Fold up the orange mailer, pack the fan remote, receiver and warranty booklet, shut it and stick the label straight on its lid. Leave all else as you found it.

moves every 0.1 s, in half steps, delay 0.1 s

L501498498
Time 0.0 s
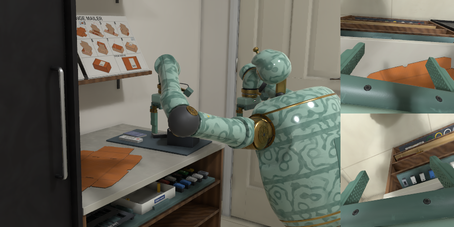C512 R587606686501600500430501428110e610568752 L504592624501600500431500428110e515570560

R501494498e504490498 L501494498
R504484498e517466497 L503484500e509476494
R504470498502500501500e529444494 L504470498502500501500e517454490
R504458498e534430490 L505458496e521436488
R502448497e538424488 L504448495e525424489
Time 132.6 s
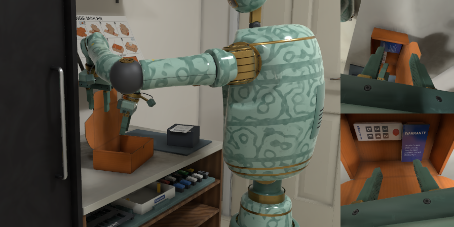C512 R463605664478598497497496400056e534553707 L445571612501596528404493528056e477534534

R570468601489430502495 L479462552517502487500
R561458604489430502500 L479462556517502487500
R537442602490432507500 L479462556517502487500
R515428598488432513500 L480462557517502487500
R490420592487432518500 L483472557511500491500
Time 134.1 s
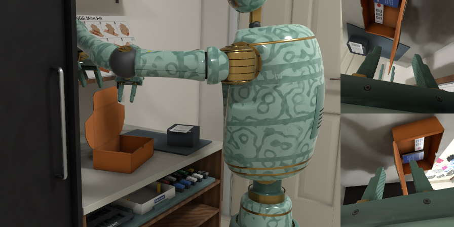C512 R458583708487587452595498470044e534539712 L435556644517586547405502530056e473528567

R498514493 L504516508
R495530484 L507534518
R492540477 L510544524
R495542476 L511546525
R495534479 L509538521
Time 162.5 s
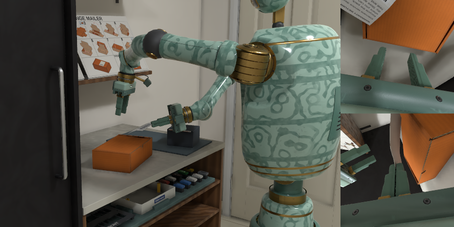C512 R487601675408522467523597500000e583544729 L457588671484599505471500404040e494517604

R477502488499462494500
R477502488502462494500
R476502485502460494500
R477500483499460494500
R479498485498460493500e447500444
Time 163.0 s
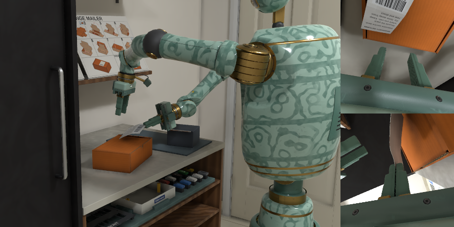C512 R480602672428526436526596510000e570539719 L457588671484599505471500404040e494517604

R485500489500470493500e466516458
R495502494501484496500
hold
hold
hold
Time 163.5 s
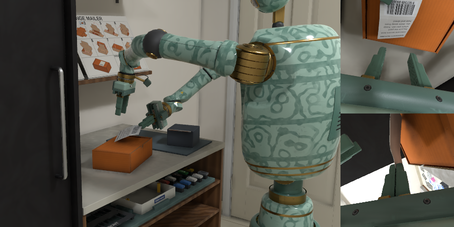C512 R477602670441528424527595514000e566541714 L457588671484599505471500404040e494517604

R498514499 L493522502500500503500
R500528497 L484546505502500507500
R501534496 L476568510503498510500
R498528499500502500500 L472572512503498512500
R500526500e503530492 L477566511503500512500
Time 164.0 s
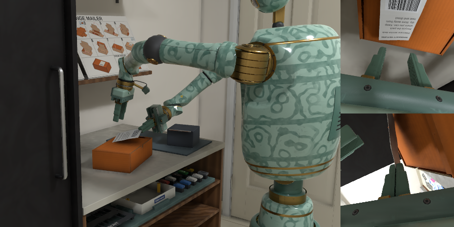C512 R477607670441528424527595514000e565545712 L454596672480598506472500404040e495523606

R501524498e505530494 L481552509503500510500
R503514500e504518495 L489530505
R501504498e501506498 Le500514497
L500498500502500501500
hold
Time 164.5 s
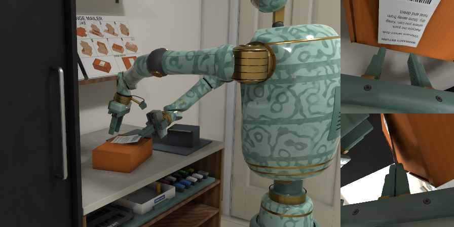C512 R477611670441528424527595514000e566550710 L450608674474596507472500404040e497532610

L500502500
L501516498
L503530500
L502532501
L502526501
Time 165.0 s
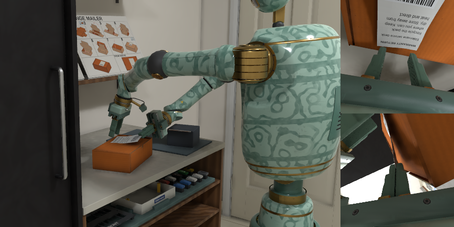C512 R477611670441528425527595514000e566550710 L450612674474596508472500404040e498536611

L501514498
hold
hold
hold
R503492500500500500514
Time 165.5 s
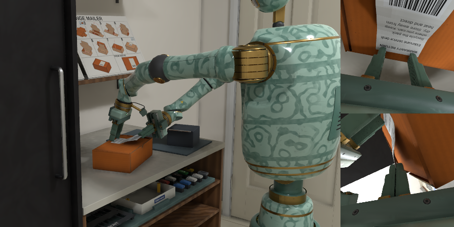C512 R477612670440528425527595514000e566550710 L450615674474596508472500404040e499537611

R504486501
R524488500
R546494499
R554498497498500499500
R545500496498504499500
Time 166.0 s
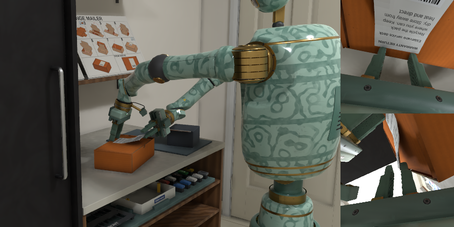C512 R481610670440528425527595514014e569547715 L450615674474596508472501404041e499537611

R528508488497516498500
R514514481492528497500
R507522473491540496500
R504524471489544495500
R504522474492538494500
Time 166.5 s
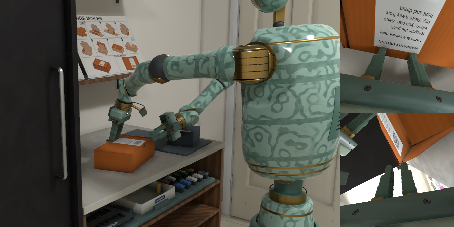C512 R488612666428526436531595504014e579552723 L450615674474596508472500404040e499537611

R504516481495524496500e580624475
R502508477496516499500e579628446
R502516494497516498500e575620428
R499528509500514497500e541568451
R496532509e502514484
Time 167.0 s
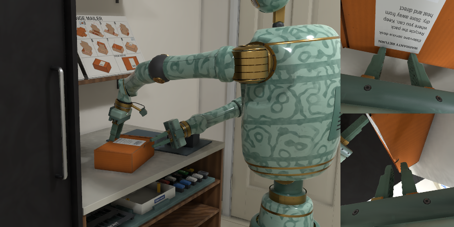C512 R489616660416526452534594491014e599583714 L450615674474596508472500404041e499537611

R493518502e487492501
hold
hold
R499498502
R496498505500502500500 L505496504499502502500
